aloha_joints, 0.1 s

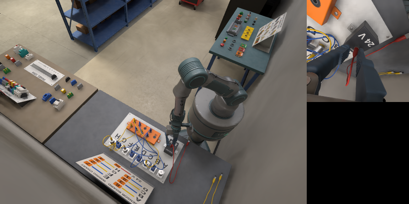R joints 89 47 140 -57 -29 -17, 138 -361 93, 41 -15 -90, 29 96 -3, 23. Torso joints 400. Base. Camera 493 -655 1254, -52 18 -84, 25 97 5
[1.551, 0.818, 2.435, -1.002, -0.501, -0.289, 0.25, 0.400, 0.000, 0.000, 0.000]

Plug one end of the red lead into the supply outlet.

[1.511, 0.705, 2.462, -0.964, -0.411, -0.285, 0.25, 0.400, 0.000, 0.000, 0.000]
